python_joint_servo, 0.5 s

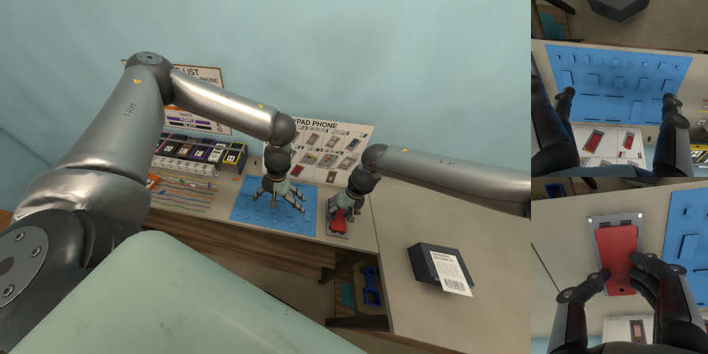R joints 92 15 -115 83 -65 4 55, 561 -73 53, 1 0 -100, -23 97 0, 26, tips 0 -22 144, 23 22 146, 0 22 146, -23 22 146. L joints 103 36 -113 118 -72 1 95, 453 166 129, 0 0 -100, -25 97 0, 126, tips 0 76 145, 23 -103 129, 0 -74 147, -23 -102 129. Torso joints 765. Base. Head 27 50. Camera 130 41 687, 57 29 -77, 45 -89 0
right.servo_j([1.606, 0.263, -2.007, 1.449, -1.143, 0.071, 0.960])
right.gripper.move(0.026)
right.move_thumb(0.000, -0.022, 0.144)
right.move_index(0.023, 0.022, 0.146)
right.move_middle(0.000, 0.022, 0.146)
right.move_ring(-0.023, 0.022, 0.146)
left.servo_j([1.791, 0.626, -1.978, 2.060, -1.249, 0.023, 1.657])
left.gripper.move(0.126)
left.move_thumb(0.000, 0.076, 0.145)
left.move_index(0.023, -0.103, 0.129)
left.move_middle(0.000, -0.074, 0.147)
left.move_ring(-0.023, -0.102, 0.129)
torso.move(0.765)
base.move(0.000, 0.000, 0.000)
head.move(0.466, 0.873)

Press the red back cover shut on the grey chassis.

right.servo_j([1.576, 0.253, -2.019, 1.416, -1.123, 0.060, 0.941])
right.gripper.move(0.027)
right.move_thumb(0.000, -0.023, 0.145)
left.servo_j([1.790, 0.623, -1.978, 2.053, -1.248, 0.026, 1.653])
left.move_thumb(0.000, 0.075, 0.145)
left.move_index(0.023, -0.102, 0.129)
head.move(0.465, 0.872)
